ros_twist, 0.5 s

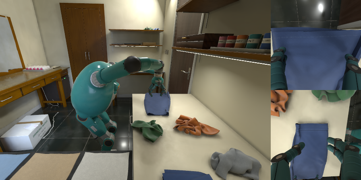R 499 -203 969, -1 0 -100, -100 0 1, 59, tips 0 -39 145, 12 38 147, -12 38 147. L 591 149 832, -1 1 -100, 100 -7 -1, 126, tips 0 86 140, 12 -85 142, -12 -85 142. Base. Camera 300 -1097 1347, 3 93 -36, 100 -3 1

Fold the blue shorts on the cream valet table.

right_twist: {linear: {x: 0.000, y: 0.000, z: 0.000}, angular: {x: 0.00, y: 0.00, z: 0.00}}
right_gripper: {position: 0.060}
right_thumb: {thumb_x: 0.000, thumb_y: 0.000, thumb_z: 0.000}
right_index: {index_x: 0.000, index_y: 0.000, index_z: 0.000}
right_middle: {middle_x: 0.000, middle_y: 0.000, middle_z: 0.000}
left_twist: {linear: {x: 0.000, y: 0.000, z: -0.029}, angular: {x: 0.00, y: -0.02, z: 0.00}}
left_gripper: {position: 0.126}
left_thumb: {thumb_x: 0.000, thumb_y: 0.000, thumb_z: 0.000}
left_index: {index_x: 0.000, index_y: 0.000, index_z: 0.000}
left_middle: {middle_x: 0.000, middle_y: 0.000, middle_z: 0.000}
cmd_vel: {linear: {x: 0.000, y: 0.000}, angular: {z: 0.000}}
